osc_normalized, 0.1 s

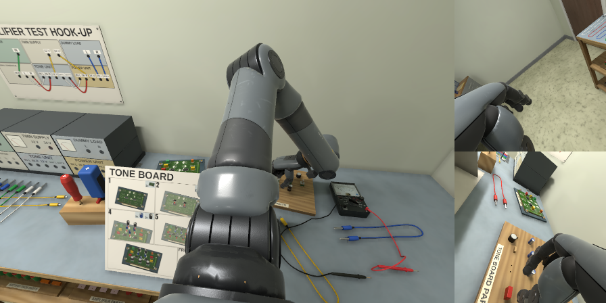R -63 -648 77, 5 -1 -100, 89 -45 5, 11, tips 17 27 123, 25 66 125, 6 43 75, -13 41 66. L 556 241 384, 0 0 -100, -100 0 0, 96, tips 17 13 122, 29 -106 123, 6 -107 125, -18 -107 121. Base. Head -83 35. Camera 61 -88 607, 10 -81 -58, -99 -12 0

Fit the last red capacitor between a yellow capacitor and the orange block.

[-0.011, 0.003, -0.054, 0.000, 0.000, 0.000, 0.78, 0.000, 0.000, 0.000, 0.000, 0.000, 0.000, 0.000, 0.000, 0.000, 0.000, 0.000, 0.000, 0.000, 0.000, 0.000, 0.000, 0.000, 0.000, -1.00, 0.000, 0.000, 0.000, 0.000, 0.000, 0.000, 0.000, 0.000, 0.000, 0.000, 0.000, 0.000, 0.000, 0.000, 0.000, 0.000, 0.000]
